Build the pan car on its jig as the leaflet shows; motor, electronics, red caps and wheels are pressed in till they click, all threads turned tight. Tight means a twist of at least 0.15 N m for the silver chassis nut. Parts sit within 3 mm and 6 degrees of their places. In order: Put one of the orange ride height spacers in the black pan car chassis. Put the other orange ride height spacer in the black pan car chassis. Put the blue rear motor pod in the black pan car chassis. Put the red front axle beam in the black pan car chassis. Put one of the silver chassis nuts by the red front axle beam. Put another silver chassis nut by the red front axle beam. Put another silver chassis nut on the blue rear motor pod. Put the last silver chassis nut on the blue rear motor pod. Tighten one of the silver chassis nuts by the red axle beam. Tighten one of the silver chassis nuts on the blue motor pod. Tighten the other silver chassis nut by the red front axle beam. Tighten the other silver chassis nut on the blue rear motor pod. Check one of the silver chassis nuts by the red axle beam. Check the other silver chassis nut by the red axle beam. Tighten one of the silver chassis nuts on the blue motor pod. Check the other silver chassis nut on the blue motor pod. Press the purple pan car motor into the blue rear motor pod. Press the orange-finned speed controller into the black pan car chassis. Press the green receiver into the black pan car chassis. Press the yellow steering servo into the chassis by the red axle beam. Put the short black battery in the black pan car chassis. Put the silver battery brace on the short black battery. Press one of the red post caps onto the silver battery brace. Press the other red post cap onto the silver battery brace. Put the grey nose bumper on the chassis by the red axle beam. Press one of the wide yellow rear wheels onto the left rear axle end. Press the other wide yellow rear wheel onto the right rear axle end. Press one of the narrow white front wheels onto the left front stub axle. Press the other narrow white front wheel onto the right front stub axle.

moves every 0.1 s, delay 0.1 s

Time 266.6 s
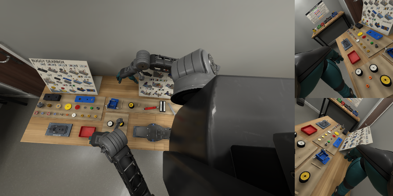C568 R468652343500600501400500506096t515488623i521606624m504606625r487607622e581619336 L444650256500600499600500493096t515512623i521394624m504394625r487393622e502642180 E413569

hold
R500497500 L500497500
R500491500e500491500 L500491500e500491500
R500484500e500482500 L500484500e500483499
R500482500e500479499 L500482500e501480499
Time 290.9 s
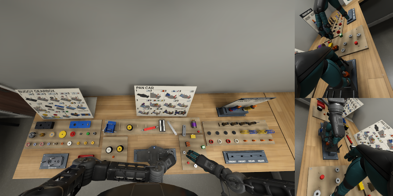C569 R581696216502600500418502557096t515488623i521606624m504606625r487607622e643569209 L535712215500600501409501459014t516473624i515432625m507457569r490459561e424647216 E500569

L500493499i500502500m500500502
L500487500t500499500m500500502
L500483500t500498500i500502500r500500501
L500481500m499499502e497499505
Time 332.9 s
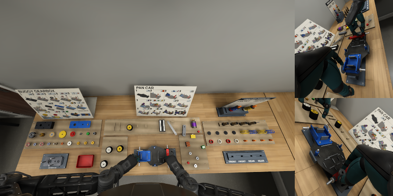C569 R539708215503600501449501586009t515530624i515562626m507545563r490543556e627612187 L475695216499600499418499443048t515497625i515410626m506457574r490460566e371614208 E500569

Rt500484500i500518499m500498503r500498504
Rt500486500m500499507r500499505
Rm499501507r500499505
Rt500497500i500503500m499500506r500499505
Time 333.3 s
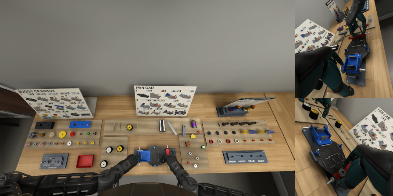C569 R539708215503600501449501586029t515516625i515577625m507543566r490542559e627612187 L475695216499600499418499443048t515497625i515410626m506457574r490460566e371614208 E500569

Rm500500505r500499505
R500499500
R500495499
R501490498
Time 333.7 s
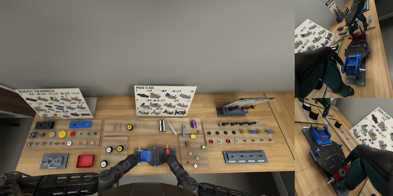C569 R539708215503600501449501586034t515513625i515580625m506544573r490541565e627612187 L475695216499600499418499443048t515497625i515410626m506457574r490460566e371614208 E500569

R501485499
R503483500500501500500
R513484504500505500500
R527486506500511500500
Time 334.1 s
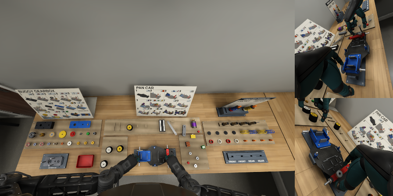C569 R539702215503600501450501586034t515513625i515580625m506544574r490541566e629609188 L475695216499600499418499443048t515497625i515410626m506457574r490460566e371614208 E500569

R543488510499517500500
R553492513499521501500
R558505514500523501500
R556518513500523500500
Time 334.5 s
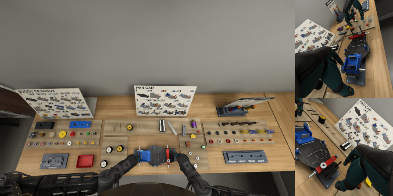C569 R555697218503600499470501595034t515513625i515580625m506544574r490541566e636597192 L475695216499600499418499443048t515497625i515410626m506457574r490460566e371614208 E500569

R549529511500520500500
R541534509500517500500
R531530507500513500500e497509501
R522522505500509500500
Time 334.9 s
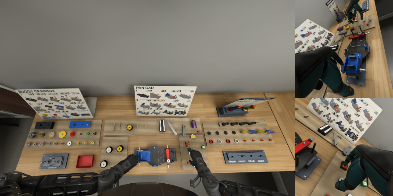C569 R577707223502600499499501600034t515513625i515580625m506544574r490541566e638593194 L475695216499600499418499443048t515497625i515410626m506457574r490460566e371614208 E500569

R512511504500505500500
hold
R500500500
hold
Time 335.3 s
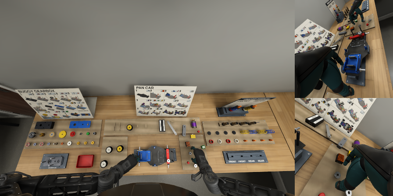C569 R583713225502600499508501600034t515513625i515580625m506544574r490541566e637595194 L475695216499600499418499443048t515497625i515410626m506457574r490460566e371614208 E500569

R499501499t500505500i500495500
R499508500500499499500
R498514500t500505500i500495500
R498516500t500505500i500495500
R499513499i500495500
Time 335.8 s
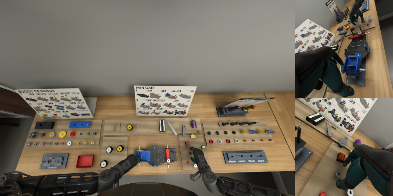C569 R582716225503600499507501600027t515518625i515575625m506544574r490541566e636598193 L475695216499600499418499443048t515497625i515410626m506457574r490460566e371614208 E500569

R500508500t500504500i500495500
Rt500505500i500495500
Rt500505500i500495500
Rt500505500i500495500
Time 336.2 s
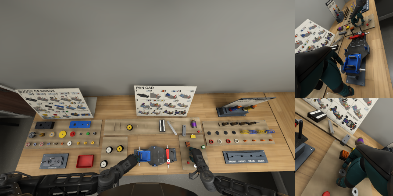C569 R582719225503600499507501600019t515523625i515570625m507544574r490541566e634601192 L475695216499600499418499443048t515497625i515410626m506457574r490460566e371614208 E500569

Rt500505500i500495500
Rt499506500i500495500
Rt499506500i500495500
Rt500506500i501495500
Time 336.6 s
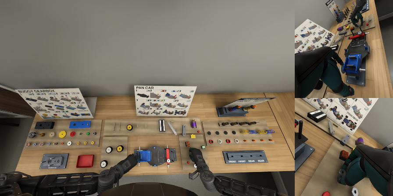C569 R582719225503600499507501600010t515529625i515564626m507544574r490541566e634601192 L475695216499600499418499443048t515497625i515410626m506457574r490460566e371614208 E500569

Rt501504499i501496499
Rt501508497i501492497m500500498r500500498
Rt501511496i501489496m500500497r500500497
Ri501490497m500500497
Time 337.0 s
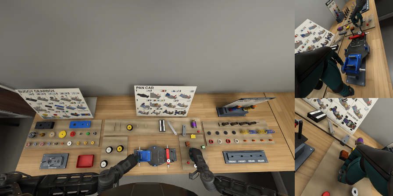C569 R582719225503600499507501600008t515530625i516563626m507544574r490541566e634601192 L475695216499600499418499443048t515497625i515410626m506457574r490460566e371614208 E500569

Rt501512497i502490497m500500497r500500497
Rm500500497r500500497
Rt501511497m500500497
Rm500500497r500501497
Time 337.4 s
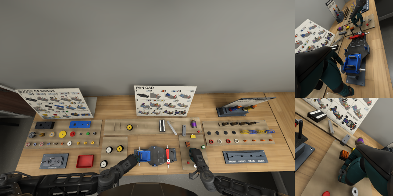C569 R582719225503600499507501600007t515531624i516562625m507544570r490541561e634601192 L475695216499600499418499443048t515497625i515410626m506457574r490460566e371614208 E500569

hold
R500498500m500500497r500501497
R500487500500499500500
R499474500t502511497m500500497r500501498
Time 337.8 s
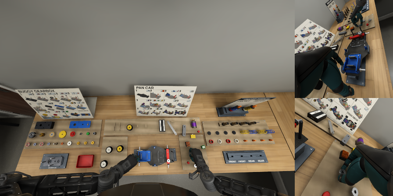C569 R582719225503600499507501600007t515531624i516562625m507544566r490542558e635600192 L475695216499600499418499443048t515497625i515410626m506457574r490460566e371614208 E500569

R496460501500498500500
R490453501500495500500
R477455502500487500500
R463463503500480500500
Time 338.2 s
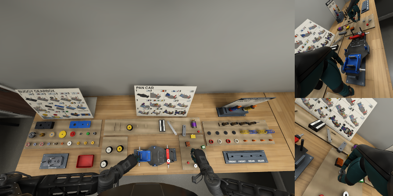C569 R580704225503600499503501600007t515531624i516562625m507544563r490543556e639590196 L475695216499600499418499443048t515497625i515410626m506457574r490460566e371614208 E500569

R450477504500474500500
R445490504500470500500
R442498504500469501500
R444502504500470501500
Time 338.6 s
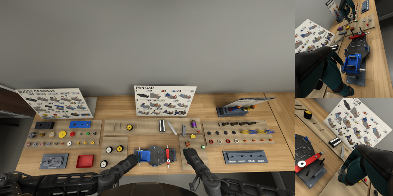C569 R561694226503600499468502595007t516531624i516562625m507544563r490543556e639590197 L475695216499600499418499443048t515497625i515410626m506457574r490460566e371614208 E500569

R452513504500474501500
R463523503500480500500
R478526501500488500500
R491523500500494500500
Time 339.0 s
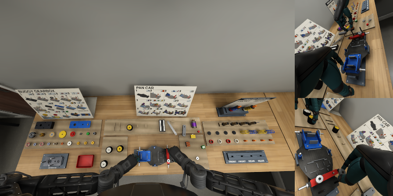C569 R541699228503600500436502577007t516531625i516562625m507544563r490543556e633606196 L475695216499600499418499443048t515497625i515410626m506457574r490460566e371614208 E500569

R499514500
hold
hold
R501500500
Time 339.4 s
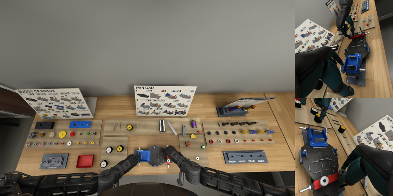C569 R538705228503600500432502573007t516531624i516562625m507544563r490543556e630611196 L475695216499600499418499443048t515497625i515410626m506457574r490460566e371614208 E500569

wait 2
R500502500
R501504500501500499500
R501506499
R500506499
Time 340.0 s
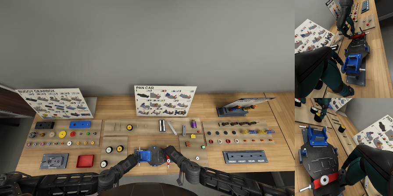C569 R539706228504600501432502573007t516531624i516562625m507544563r490543556e630611195 L475695216499600499418499443048t515497625i515410626m506457574r490460566e371614208 E500569

R499504500
R500502500
hold
hold
Rt501506499i500495499 L486500500
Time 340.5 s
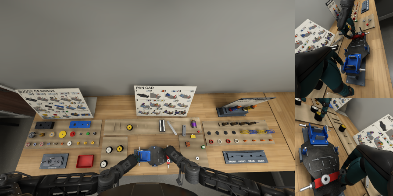C569 R539708228504600501432502573007t516531624i516562625m507544563r490543556e629612195 L475695216499600499418499443048t515497625i515410626m506457574r490460566e371614208 E500569

R500500500t500501500i500500501 L473500499
R500496500t500498500i500502500 L468500499
R501491499t500496500i500504500 L474500499501501500500
R500486499t500490499i500510499m500500502r500499502 L485500500
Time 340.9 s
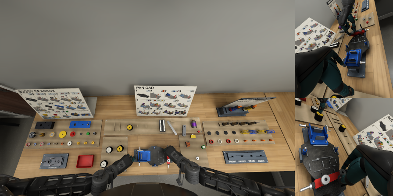C569 R539707228504600501432502573009t515530625i516564626m507544563r490543556e629611195 L467695216499600499418499443048t515497625i515410626m506457574r490460566e366606207 E500569

R502483499500501500500t500484500i500516500m500499506r500499505 L495500500500500500500
R512484495501504500500m500500506r500499505 L500500500
R524486490500508500500t500493500m499500506r500499506e514474500
R537489483500513500500i499501500m499500505r500499505e517465500
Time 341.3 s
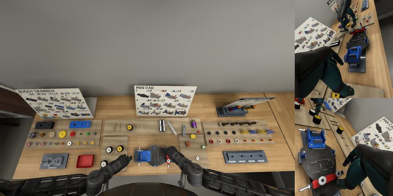C569 R541701227504600501434502575031t515516625i516578626m507543568r490542560e632607195 L463695216499600500418499443048t515497625i515410626m506457574r490460566e364602207 E500569

R547490480500517500500m500500504r500499504e518459503
R552496476499518501500
R553503476500519501500
R552514476500519500500
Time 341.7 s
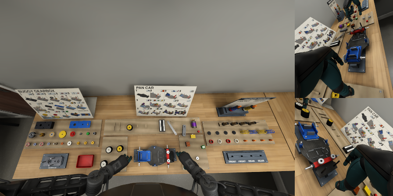C569 R559696219503600500452502587033t515514624i515580626m506544574r490540566e639591196 L463695216499600500418499443048t515497625i515410626m506457574r490460566e364602207 E500569

R549523477499518500500
R544529480499516501500
R538530483500514501500
R529525486500511500500
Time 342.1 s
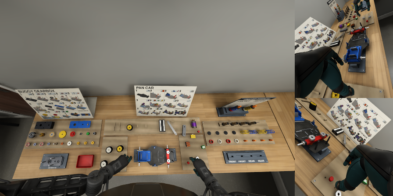C569 R580704209502600499475502597033t515514624i515580626m506544574r490540566e640586196 L463695216499600500418499443048t515497625i515410626m506457574r490460566e364602207 E500569

R520518490500507500500
R511510495500504500500
hold
hold
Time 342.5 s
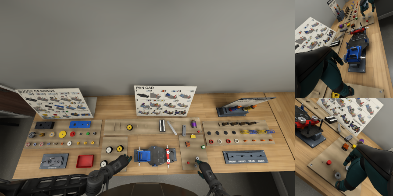C569 R589712205502600499486501599033t515514624i515580626m506544574r490540566e639589193 L463695216499600500418499443048t515497625i515410626m506457574r490460566e364602207 E500569

hold
R500507501500499499500t499505500i500495500
R499515502500498498500
R499517501t500505500i500494500
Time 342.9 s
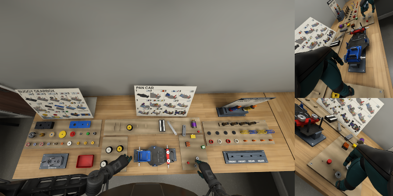C569 R589714205503600499486501599030t515516624i515577626m507544574r490540566e639590192 L463695216499600500418499443048t515497625i515410626m506457574r490460566e364602207 E500569

R500514500t500504500i500494500
R500508500t500504500i500493500
Rt500504500i500493500
R500500500499500500500t500504500i500493500
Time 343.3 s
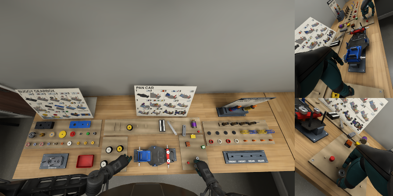C569 R589719205503600499485501599021t515521624i515570626m507544574r490540566e637594190 L463695216499600500418499443048t515497625i515410626m506457574r490460566e364602207 E500569

Rt500504500i501493500
Rt500505500i501492500
R500501499t500505500i501492499
Rt500505500i501492499
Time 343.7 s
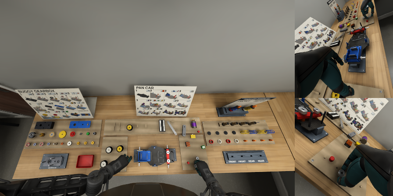C569 R589719205503600499485502599012t515526625i515562626m507544574r490540566e637594190 L463695216499600500418499443048t515497625i515410626m506457574r490460566e364602207 E500569

Rt500501500i500497499
Rt501505499i501493498
Rt501509497i502490496m500500497r500500497
R499499500t501511497i502489496
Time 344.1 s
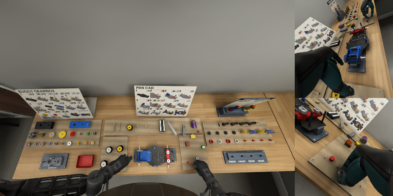C569 R589719205503600499485502599009t515527625i516559626m507544574r490540566e637594190 L463695216499600500418499443048t515497625i515410626m506457574r490460566e364602207 E500569

R496489501t501511497i502489497m500500497r500500497
R490478503500499500500i501490497m500500497r500500497
R476473507500497500500m500500497
R461472511500495500500m500500497r500500497
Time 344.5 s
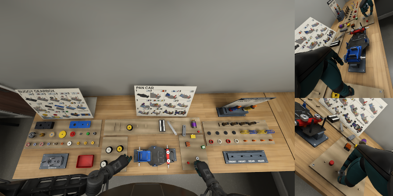C569 R586713206503600498484502599009t515528624i516559626m507544569r490540561e638592192 L463695216499600500418499443048t515497625i515410626m506457574r490460566e364602207 E500569

R451472514500493500500
R449472514500493500500m500500497r500501497
R448475514501493500500
R447480514500493501500
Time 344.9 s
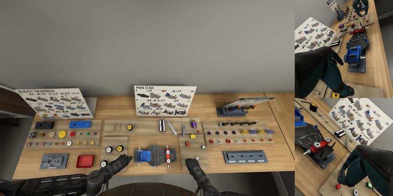C569 R568703211504600499476502597009t515528624i516559626m507544567r490541559e638592192 L463695216499600500418499443048t515497625i515410626m506457574r490460566e364602207 E500569

R445486515500492501500m500500497r500501498
R444490516500492500500e478539490
R443496516500492500500e472544491
R442500516500492500500e467546493
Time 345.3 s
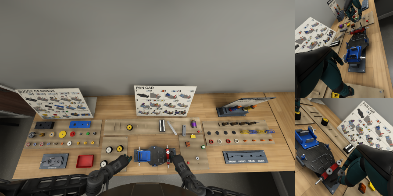C569 R542697218504600499464502593009t515528624i516559626m507544563r490542556e631605187 L463695216499600500418499443048t515497625i515410626m506457574r490460566e364602207 E500569

R443505515500492501500e462546496
R444509515500493501500e459545500
R449515514500493500500e459540504
R455518512500494500500
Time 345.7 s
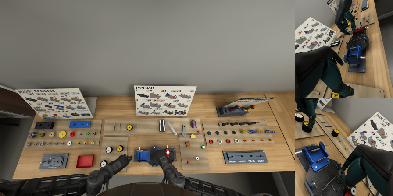C569 R521699224503600499456502590009t515528624i516559626m507544563r490542556e615624185 L463695216499600500418499443048t515497625i515410626m506457574r490460566e364602207 E500569

R466516509500495500500
R476512506500497501500
R488506504
R496502501
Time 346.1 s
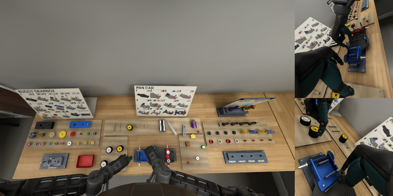C569 R505707228503600499449502586009t515528624i516559626m507544563r490542556e602635187 L463695216499600500418499443048t515497625i515410626m506457574r490460566e364602207 E500569

hold
hold
R502506500501500500500
R503511500
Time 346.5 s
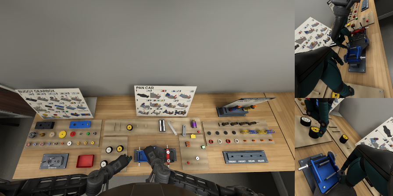C569 R504707228503600500449502586009t515528624i516559626m507544563r490542556e601636188 L463695216499600500418499443048t515497625i515410626m506457574r490460566e364602207 E500569

R502509499501500501500
R500504500
R500504500
R500506500
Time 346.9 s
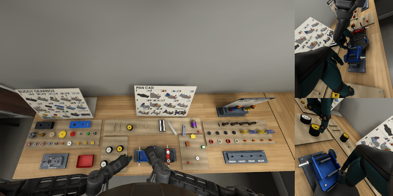C569 R505710228502600501449500586009t515528624i516559626m507544563r490542556e601636187 L463695216499600500418499443048t515497625i515410626m506457574r490460566e364602207 E500569

R500505500
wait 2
Rt501505499i501495499
Rt500501500i500500501
Rt500498500i500502500
Rt500496500i499504499
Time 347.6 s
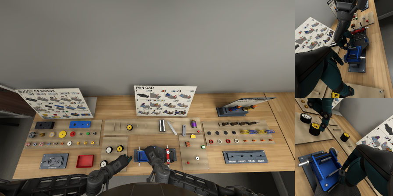C569 R505711228502600501449500586010t515528624i516560626m507544563r490542556e601636187 L463695216499600500418499443048t515497625i515410626m506457574r490460566e364602207 E500569

Rt500490500i499513499m500500502r500499502
Rt500484500i499522499m500499507r500499505
Rt500490500i500516500m500500505r500499505
Rt500496500i500507500m499500506r500499506
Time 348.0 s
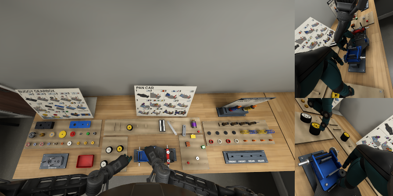C569 R505712228502600501449500586026t515518624i515573626m507544566r490541558e601636187 L463695216499600500418499443048t515497625i515410626m506457574r490460566e364602207 E500569

Rm499500505r500499505
Ri500499500m500500505r500500504
R501497499m500500503r500500502
R502492498r500500501
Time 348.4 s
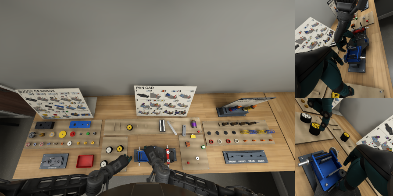C569 R505712228502600501449500586034t515513624i515580626m506543573r490540565e601636187 L463695216499600500418499443048t515497625i515410626m506457574r490460566e364602207 E500569

R502487497
R501484498
R507483498500501499500e509494501
R521484498500504499500
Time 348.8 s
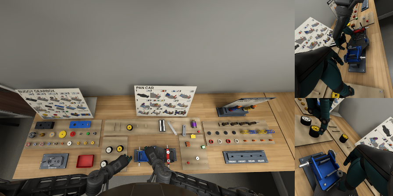C569 R506707227502600501449500586033t515514624i515580625m506543574r490540566e602635186 L463695216499600500418499443048t515497625i515410626m506457574r490460566e364602207 E500569

R537484497500507500500
R550484494500509500500
R558486493500511500500
R562490493500512500500e543455503
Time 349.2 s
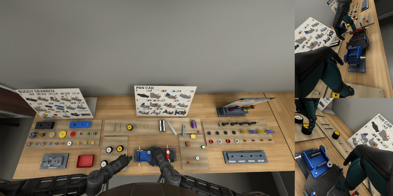C569 R520702224503600501457501590033t515514624i515580625m506543574r490540566e615628184 L464697215499600500418499443048t515497625i515410626m506457574r490460566e365604206 E500569

R563495493500513500500e540453509
R564499494500513500500
R564504493500513500500
R563510493500513499500
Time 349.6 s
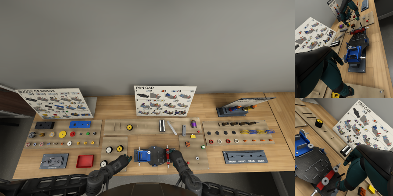C569 R547698221502600500474500596033t515514624i515580625m506543574r490540566e632608186 L464697215499600500418499443048t515497625i515410626m506457574r490460566e365604205 E500569

R562516493500512499500
R560521493500512500500
R558524494500512500500
R554526494499511500500
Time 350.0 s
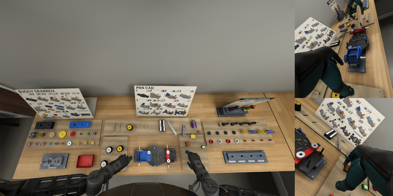C569 R573704219502600500491500600033t515514624i515580625m506543574r490540566e639593192 L464697215499600500418499443048t515497625i515410626m506457574r490460566e365604205 E500569

R546523495499509500500
R535518496500507500500
R521511497500505500500
R509505498
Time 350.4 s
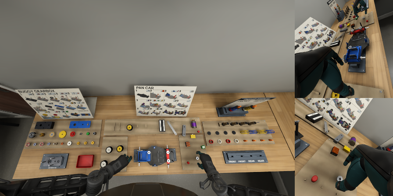C569 R593713217502600499505501600033t515514624i515580625m506543574r490540566e640590194 L464697215499600500418499443048t515497625i515410626m506457574r490460566e365604205 E500569

hold
R500500500500500499500
hold
hold
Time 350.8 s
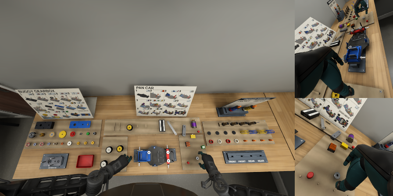C569 R596714216502600499507501600033t515514624i515580625m506543574r490540566e640590194 L464697215499600500418499443048t515497625i515410626m506457574r490460566e365604205 E500569

R499508500t500505500i500495500
R498515499
R498517499t500505500i500495500
R499514499t500504500i500494500
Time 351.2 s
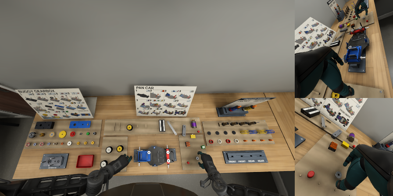C569 R595717216503600499507501600028t515517624i515576625m506543574r490540566e639593192 L464697215499600500418499443048t515497625i515410626m506457574r490460566e365604205 E500569

R500509500t500504500
Rt500504500i500494500
Rt500504500i500494500
Rt500504500i500494500
